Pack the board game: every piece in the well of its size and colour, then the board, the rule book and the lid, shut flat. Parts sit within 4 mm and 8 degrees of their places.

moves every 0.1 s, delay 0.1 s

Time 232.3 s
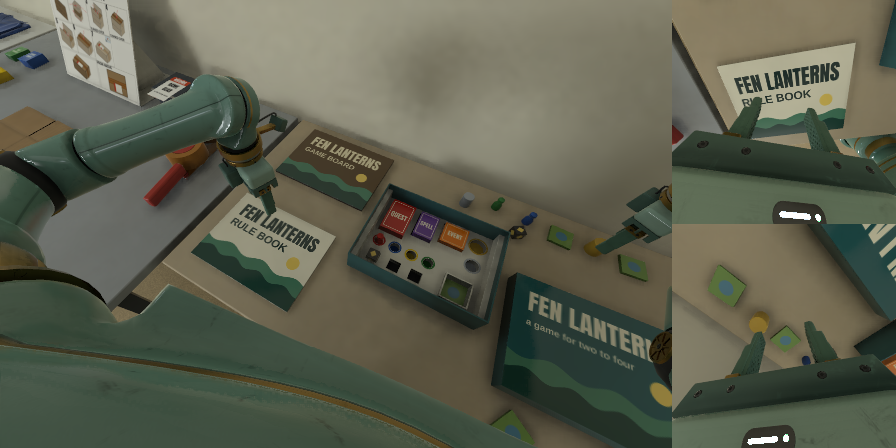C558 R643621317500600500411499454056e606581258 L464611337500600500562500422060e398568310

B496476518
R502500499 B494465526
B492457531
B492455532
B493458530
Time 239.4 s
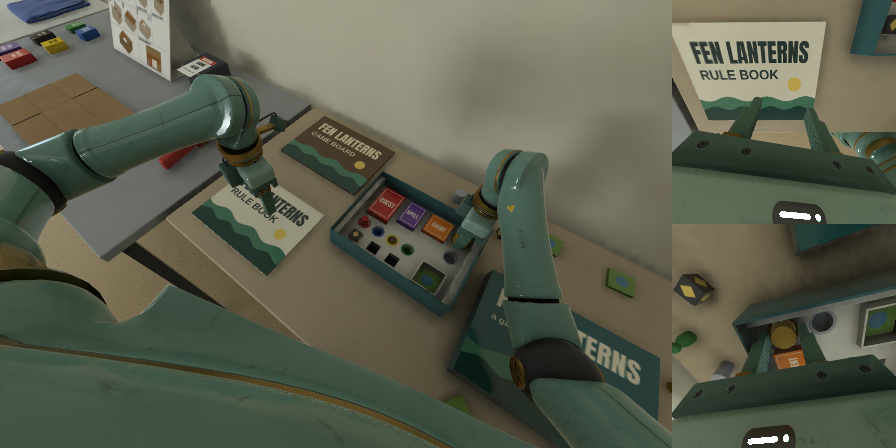C558 R575636327499600499439498421038e574599257 L464611337500600500562500422060e398568310

R500490499
R500479499
R501464500
R504454501500498500508
R521463504500490500500
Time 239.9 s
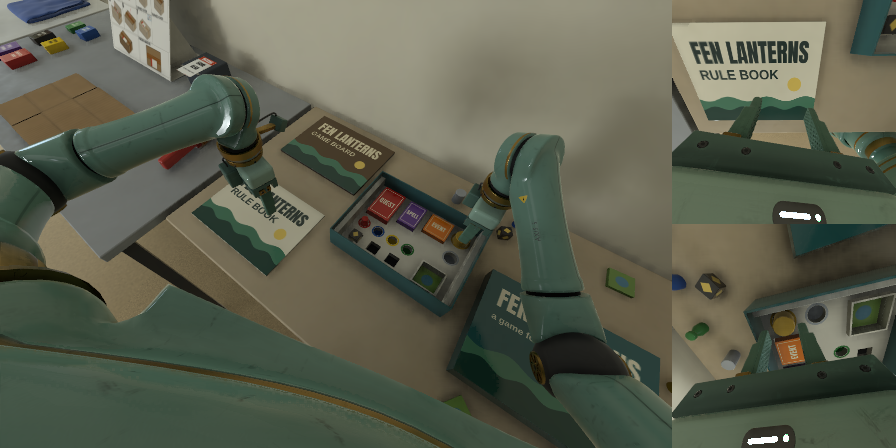C558 R575625327499600499439499421041e580596259 L464611337500600500562500422060e398568310

R539480508500481500500
R551497510500476501500
R554508511500475501500
R546520509500478500500
R535528508501483500500
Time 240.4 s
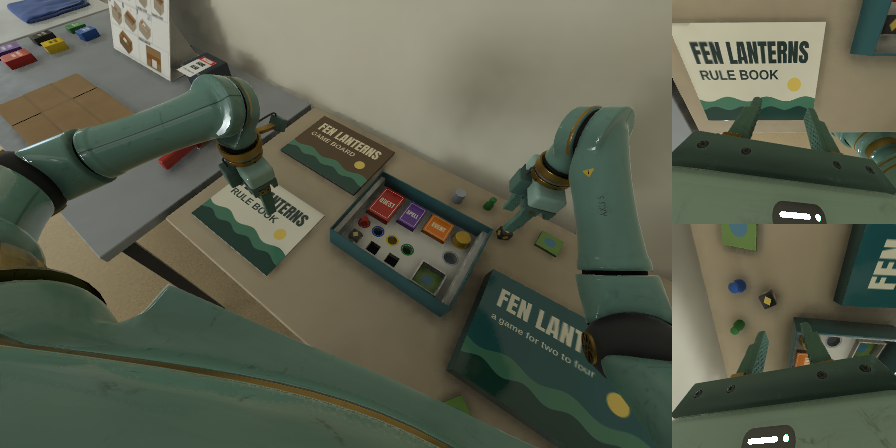C558 R597620332498600499471498404046e592587263 L464611337500600500562500422060e398568310

R519529504501490500500e487506503
R507524501e485508501
R501515499
hold
hold
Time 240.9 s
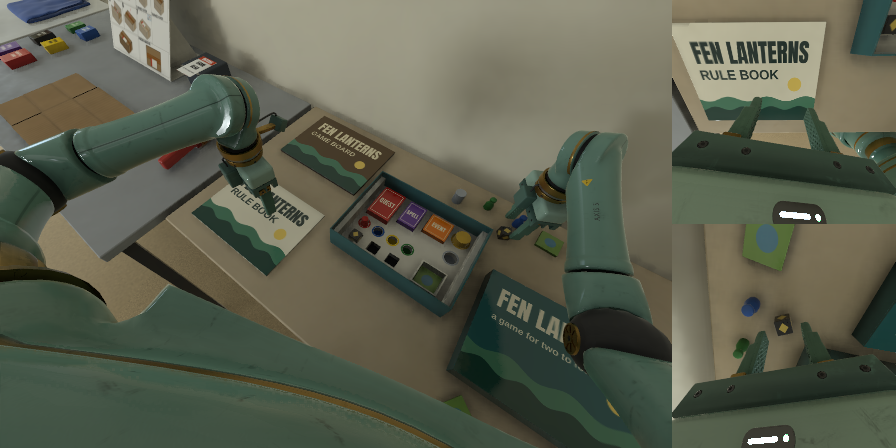C558 R604632333498600499483499402046e588588264 L464611337500600500562500422060e398568310

hold
R499500500
R499501500
R499505500500499500500
R500511500500498500500
R500514500
